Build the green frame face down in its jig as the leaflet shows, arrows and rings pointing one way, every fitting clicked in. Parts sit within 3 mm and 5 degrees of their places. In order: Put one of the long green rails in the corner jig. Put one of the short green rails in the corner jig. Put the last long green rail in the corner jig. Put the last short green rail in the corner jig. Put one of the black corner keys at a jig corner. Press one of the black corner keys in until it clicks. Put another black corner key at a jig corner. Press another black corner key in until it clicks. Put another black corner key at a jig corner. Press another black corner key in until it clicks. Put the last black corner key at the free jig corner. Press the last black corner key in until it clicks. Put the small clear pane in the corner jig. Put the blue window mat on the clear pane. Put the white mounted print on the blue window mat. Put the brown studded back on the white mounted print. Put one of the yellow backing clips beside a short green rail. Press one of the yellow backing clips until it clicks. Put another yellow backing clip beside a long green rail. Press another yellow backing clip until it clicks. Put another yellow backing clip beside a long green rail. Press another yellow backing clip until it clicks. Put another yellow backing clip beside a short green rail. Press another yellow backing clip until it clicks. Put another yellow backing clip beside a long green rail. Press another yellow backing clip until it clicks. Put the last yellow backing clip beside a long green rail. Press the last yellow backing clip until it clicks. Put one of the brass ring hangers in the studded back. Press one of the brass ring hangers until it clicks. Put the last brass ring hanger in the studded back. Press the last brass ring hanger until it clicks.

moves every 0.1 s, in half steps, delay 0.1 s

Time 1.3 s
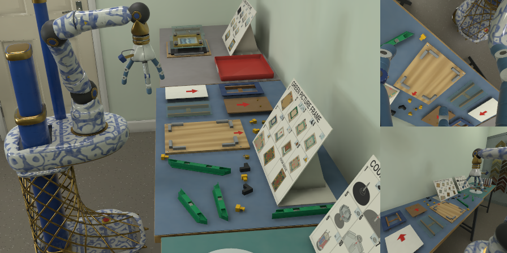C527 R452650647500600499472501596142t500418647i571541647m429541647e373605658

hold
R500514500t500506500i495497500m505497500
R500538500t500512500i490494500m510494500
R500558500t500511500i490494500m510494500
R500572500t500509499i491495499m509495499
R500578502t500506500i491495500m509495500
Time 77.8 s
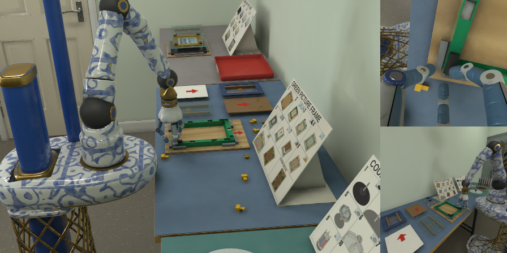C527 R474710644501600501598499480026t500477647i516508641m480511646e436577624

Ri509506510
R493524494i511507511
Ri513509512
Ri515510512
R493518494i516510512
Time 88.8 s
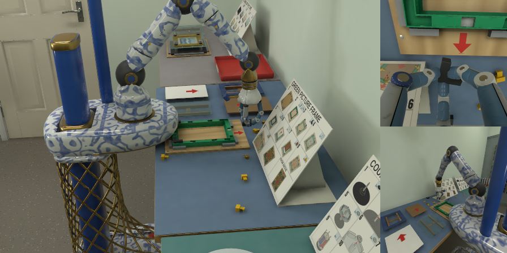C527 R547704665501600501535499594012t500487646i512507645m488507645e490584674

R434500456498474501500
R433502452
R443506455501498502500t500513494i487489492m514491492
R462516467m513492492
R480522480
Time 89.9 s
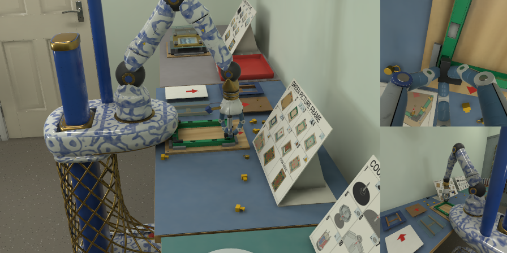C527 R530708652500600501518499598013t500486646i513507646m487507645e483579664

R506514500499514503500
R506512500499512503500t500513494i488490493m511492493
R502508499t500513493i488490492m512491492
R498508501i487490492
R500506500
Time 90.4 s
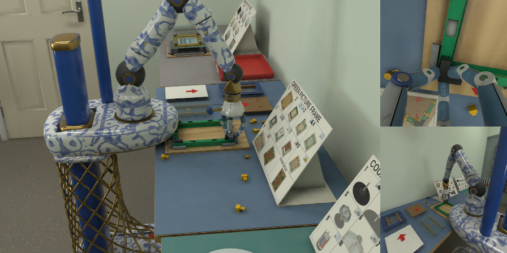C527 R531710652498600500526501597013t500486646i513507645m487507645e486581666

R502506499
Rt500515492i486489491m514491491
Rt500517491i483488489m517489489
Rt500520489i480486487m520487487
R500504500t500521488i479485485m520487485
Rm520487486
Rt500520488i480486486
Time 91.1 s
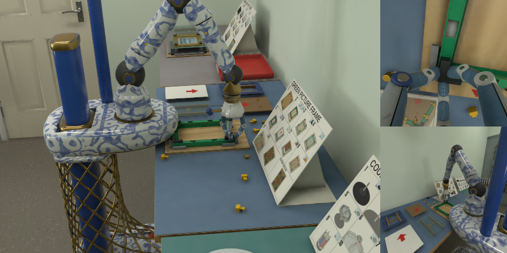C527 R530711652498600500526501597012t500486646i513506645m488507645e487581665

R500498500m519487487
R500492500
R500486500499500498500t500517491i483487489m516489490
R499484503499500496500t500514493i487489492m513491492
R499488503
hold
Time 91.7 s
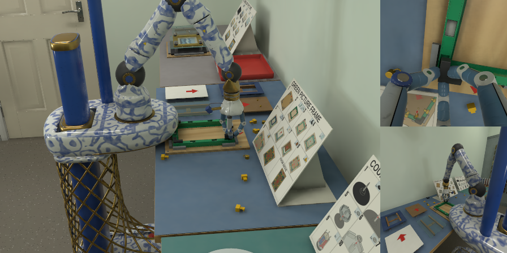C527 R530709652500600499526501597013t500486646i513507645m488507645e484579666

Ri487489492m512491493
hold
R500502500
R501506497499502498500t500513493i488490492m511492493
R501510497500502496500
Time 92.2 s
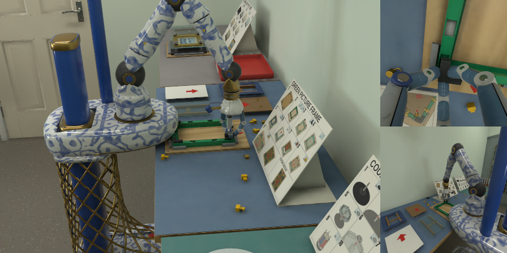C527 R531709652500600499526501596013t500486646i513506645m488507645e484579666

R499510498i489490493
R499510498
R500508500
R500506500
R500506500t500514493i487490492m511491493
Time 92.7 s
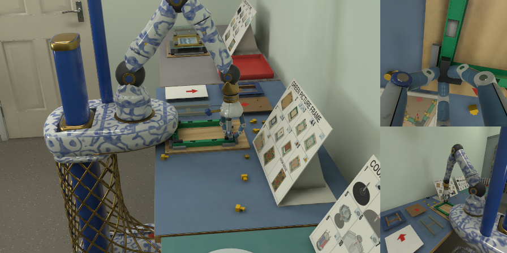C527 R530711652502600499527500596013t500486646i513506645m488507645e485580665

R502508499t500516491i485488490m514490491
Rt500519489i483487488m517488488
Rt500520488i481486487m518488487
Rt500521488i480486487m519487487
Rt500522487i479485485m520486485
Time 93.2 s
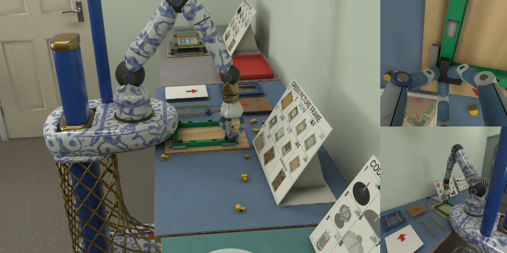C527 R530711652501600500527500596012t500486646i513506645m488506644e486580665

Rt500522486i478484484m521486484
R502500499
R500492500499500498500m521486485
R501486502499500496500t500523486i477484483m522485484
R499484503499500496500t501518490i483487489m515489490
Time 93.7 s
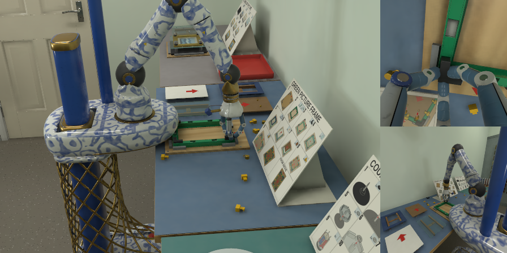C527 R531710652503600499527500596012t500487645i513506645m488506644e484579665

R498490501t501516491i484487490m514489491
hold
R500498500i484487490
hold
Ri485488490m513490491
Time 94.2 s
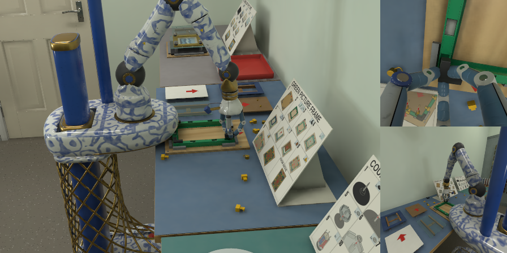C527 R530708652503600499527500596012t500487646i513506645m488507645e483578666

hold
R499504498t501515492i486488491m513490492
R499508498503502501500
R501510497t501515492m512490492
R502510499t501515492m512491492
R500508500t501515492
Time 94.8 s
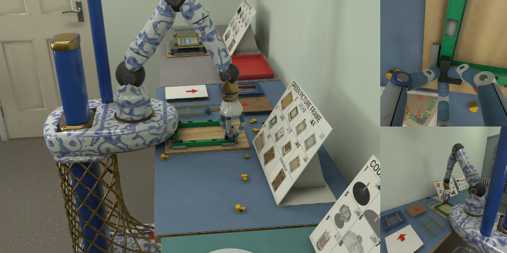C527 R531710652503600500528499596012t500486646i513506645m488507645e484579665

R500506500t501515492i487489491m512491493
R500506500
R500506500t501516491i486488491m513490492
R500506500t501518490i483487489m516489490
Rt501521488i480485487m519487487
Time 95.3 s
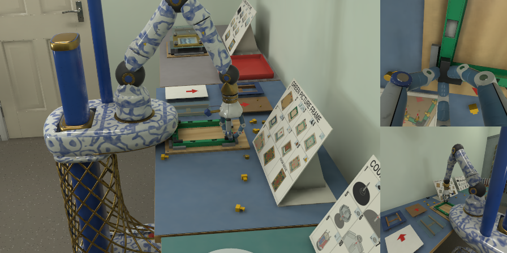C527 R530711652503600500528499596012t500486646i513506645m488507645e485580664

Rt501522487i479485485m520486485
R502506499t501522487
Rt501522487m519487486
Rt500511494i489492494m510493494
R500502500t500500501i499500500m500500501
R500494500t500499500i501500500m499500500
R500482500500500504500t500499500i501501500m499501500
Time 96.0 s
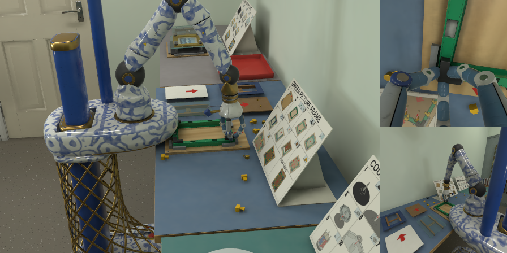C527 R530711652503600500528499596013t500485646i513506645m487507645e485580664

R501476497500500506500t500499499i501501500m499501499e492494514
R506478493t500498499i502501499m498501499e493496509
R511488489t500494499i505503500m495503500e499500498
R515496482t500494500i506504501m495503501
R515500482i504503502m496503502
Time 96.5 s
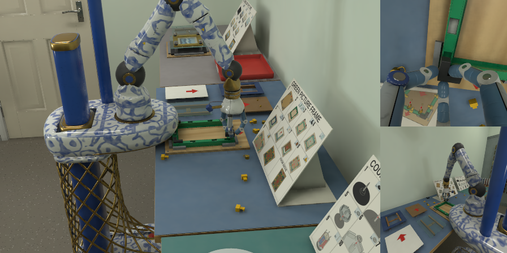C527 R532706651500600500528500596021t500481646i517508645m484509645e483579666

Rt500498501i501502501
R501500497
hold
hold
R493498505500496500500
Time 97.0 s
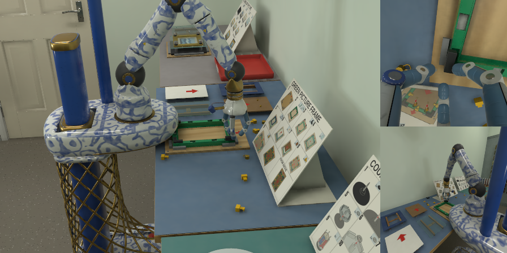C527 R533707648500600500527500596030t500477647i520512646m480511647e485580664

R488498509501492502500
R488500509
R490504508500498500500
R493508505
R498512501
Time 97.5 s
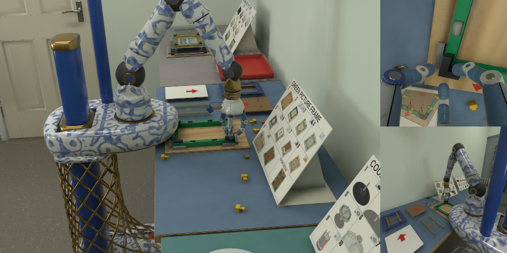C527 R531707650500600500524500597030t500477647i520512646m480511647e484579665

R500514500
R501512502
hold
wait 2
Rt500505500i496498500m504497500
hold
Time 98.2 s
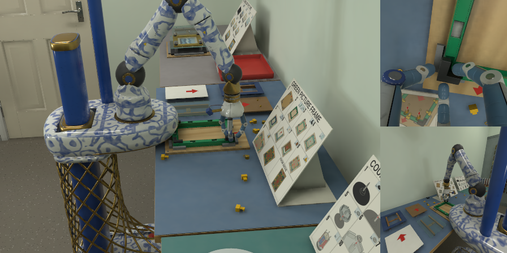C527 R531710650499600500524500597030t500477647i520512646m480511647e485580665

Rt500505500i496498500m505497500
Rt500505500i496497500m505498500
Ri496497500
Rt500509496i489493494m512493494
Rt500518490i477487485m523486484
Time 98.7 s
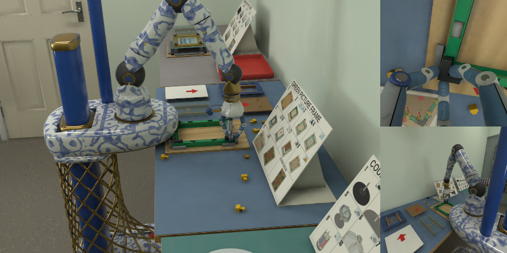C527 R531710650499600500524500597016t500484647i515508647m486508647e485580665

Rt500519489i476486483m524486482
R500496500t500516491i479488486m521488486
R499492498i480489487m520489487
R497488503500498500500
R493488511500492500500
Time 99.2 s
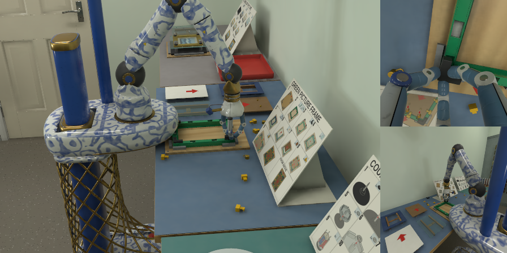C527 R531709650500600500524500597012t500486645i513507645m489506645e485580665

R494492513500490500500
Ri479488486
hold
hold
R502506499501500502500
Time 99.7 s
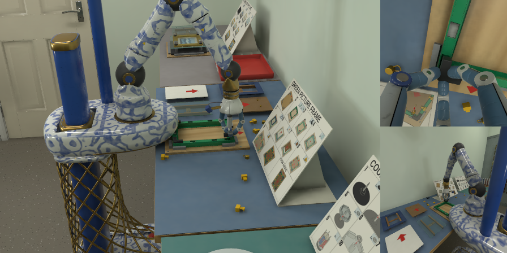C527 R530707652500600500519500598012t500486645i513507645m489506645e483578665

R504514500499498503500
R504514500
R503508501
R500506500
R500506500
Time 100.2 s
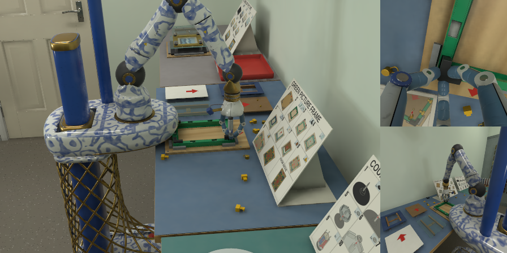C527 R530710652498600500518500598012t500486645i513507645m489506645e485580665

R500506500
R500506500
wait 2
Rt500508496i489494494m511494494
Rt500499500i499500500m501500500
Ri501500500m499500500
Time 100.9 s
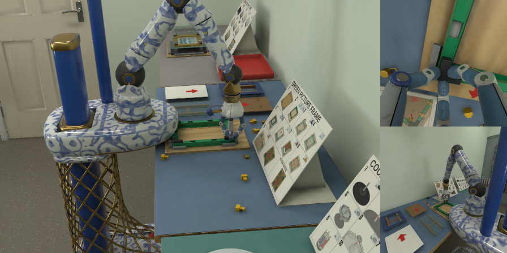C527 R530711652498600500518500598013t500486646i513507645m488506645e486581665

Rt500499500i501501500m499501500
Rt500499500i502501500m499501500
Rt500498499i503502500m498501499
Rt500494500i506504501m494504500
Ri508505502
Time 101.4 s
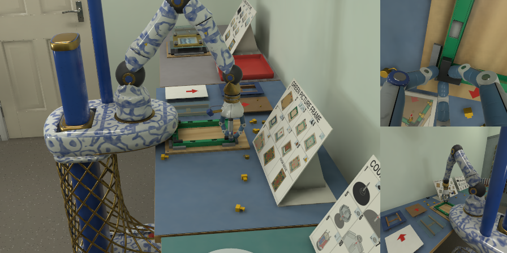C527 R530711652498600500518500598018t500482646i515508645m485508645e486581665

Rt500496501i506504502m496503501
Ri501501501
R500492500
R500478500499500498500
R501474497
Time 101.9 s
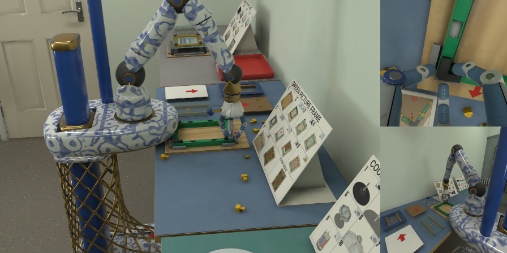C527 R531710652499600500518500598030t500477646i520512647m481511646e486581665

R502480495501500497500
R511490489
R517498483500500500500
R517504483
R507512491
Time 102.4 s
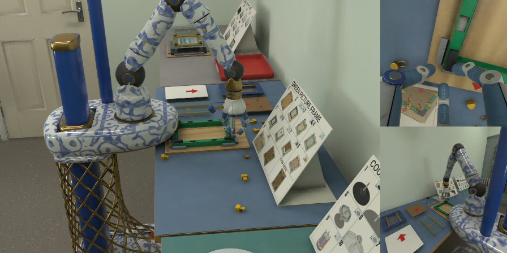C527 R533707650500600500518500598030t500477646i520512647m481511646e484579664

R501514497
R498514501
R498512501
R500516500
R500520500
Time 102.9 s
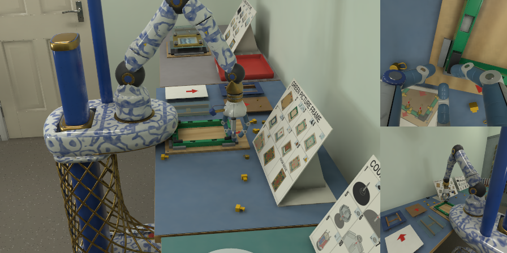C527 R533709649500600500518500598028t500477646i518510645m481511646e486581663

R502522499i503502503
R502526499i504503504
R502528499i506503506
R504528499i507504507
Ri508505509
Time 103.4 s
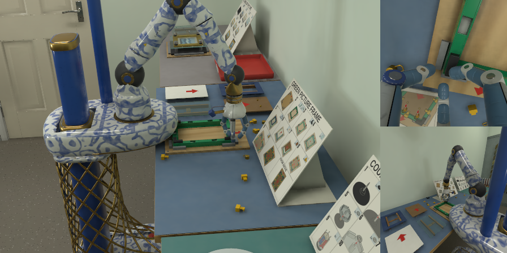C527 R533710650499600501518499598026t500477646i515509641m481511646e487581663

Ri510506510
Ri511507511
Ri512508511
R505516496i514509512
R505498496
R512484508497504499500
